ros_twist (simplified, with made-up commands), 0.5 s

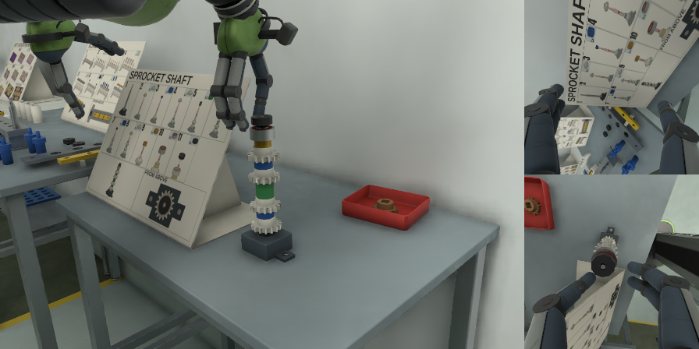R 358 -145 223, 0 0 -100, -100 1 0, 44, tips 0 -31 146, 12 30 147, -12 29 146. L 402 220 263, 69 0 -72, -72 0 -69, 126, tips 0 75 145, 12 -74 147, -12 -74 147. Base. Camera -205 -493 350, 82 48 -32, 49 -87 -4

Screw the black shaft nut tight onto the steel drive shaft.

right_twist: {linear: {x: 0.007, y: -0.013, z: -0.001}, angular: {x: 0.00, y: 0.00, z: 0.00}}
right_gripper: {position: 0.044}
right_thumb: {thumb_x: 0.000, thumb_y: 0.000, thumb_z: 0.000}
right_index: {index_x: 0.000, index_y: 0.000, index_z: 0.000}
right_middle: {middle_x: 0.000, middle_y: 0.000, middle_z: 0.000}
left_twist: {linear: {x: 0.000, y: 0.001, z: 0.000}, angular: {x: 0.00, y: 0.00, z: 0.00}}
left_gripper: {position: 0.126}
left_thumb: {thumb_x: 0.000, thumb_y: 0.000, thumb_z: 0.000}
left_index: {index_x: 0.000, index_y: 0.000, index_z: 0.000}
left_middle: {middle_x: 0.000, middle_y: 0.000, middle_z: 0.000}
cmd_vel: {linear: {x: 0.000, y: 0.000}, angular: {z: 0.000}}
